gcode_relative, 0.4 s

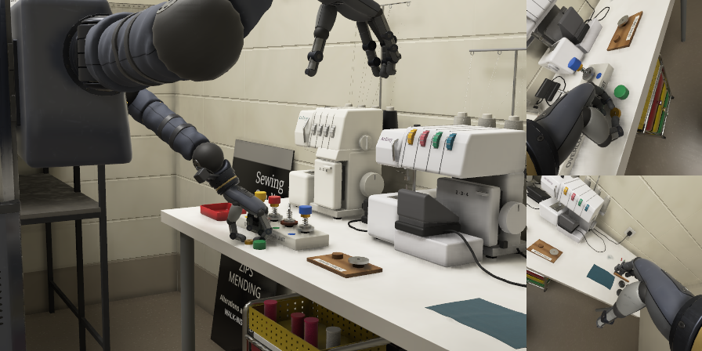R 380 -362 1138, 0 0 -100, 100 0 0, 96, tips 15 -12 123, 21 106 124, 4 106 125, -13 107 122, -28 104 102. L 461 174 739, 0 0 -100, -78 63 0, 7, tips 18 -31 106, 18 -62 108, 6 -45 64, -10 -42 58, -21 -41 52. Base. Camera -169 -1252 1134, 42 90 -15, 91 -42 1

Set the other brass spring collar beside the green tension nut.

T2 G91 G1 X0.0 Y-0.3 Z-1.0 A0.0 B0.0 C0.0 S3.4
T2 M100 (index) 0.0 -1.0 0.2
